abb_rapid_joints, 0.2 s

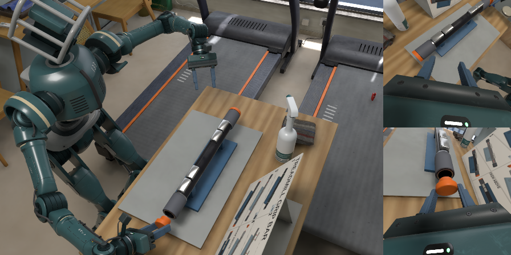R joints 50 34 -13 55 -85 91 -109, 602 -288 93, 25 86 -45, 87 1 49, 49. L joints 85 72 -67 108 -72 66 -20, 488 250 218, 40 -56 -72, -82 -58 0, 56. Torso joints 354. Base. Camera 998 -666 1082, -38 58 -72, 87 48 -7
T_ROB_R: MoveAbsJ [50.4,34.4,-12.6,54.5,-84.9,91.5,-108.6], vmax, fine, tool0;
T_ROB_R: g_MoveTo 49.4;
T_ROB_L: MoveAbsJ [84.8,72.2,-67.1,107.9,-71.9,66.2,-19.7], vmax, fine, tool0;
T_ROB_L: g_MoveTo 56.1;
Set_torso [354.4];
Set_base [0.0,0.0,0.0];

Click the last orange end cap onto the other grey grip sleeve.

T_ROB_R: MoveAbsJ [50.1,34.2,-12.7,55.4,-85.0,91.1,-107.9], vmax, fine, tool0;
T_ROB_R: g_MoveTo 40.1;
Set_base [0.0,-0.1,0.0];
